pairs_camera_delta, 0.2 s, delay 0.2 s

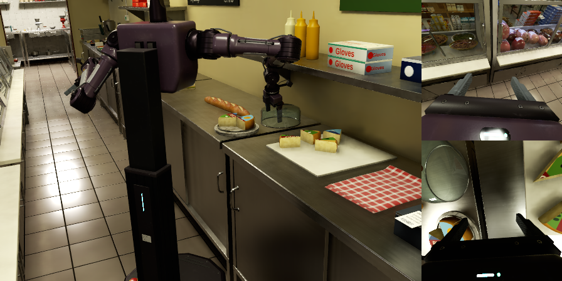R 306 -127 2057, 14 81 57, 34 50 -80, 110. L -721 -254 2169, -79 59 15, -6 -33 94, 89. Base. Camera 688, -5 -94 -33

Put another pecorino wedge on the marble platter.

R: position x=+58 y=+23 z=-75 rotation rx=+8.8 ry=-4.4 rz=-3.8 | L: position x=+1 y=+0 z=-1
